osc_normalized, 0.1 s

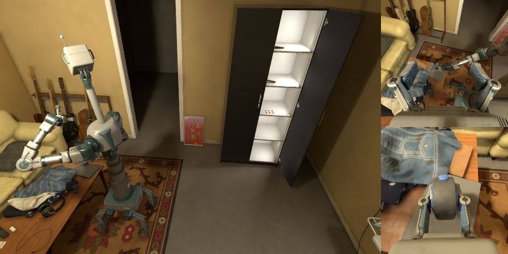R 493 -207 127, 84 13 -52, 15 -99 0, 31. L 303 -16 798, 24 -82 -52, -97 -25 -4, 96. Base. Camera -805 1232 1660, 9 -82 -57, -99 -10 0

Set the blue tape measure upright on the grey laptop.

[0.000, 0.000, 0.000, 0.000, 0.000, 0.000, 0.99, 0.000, 0.000, 0.000, 0.000, 0.000, 0.000, -1.00, 0.000, 0.000, 0.000]
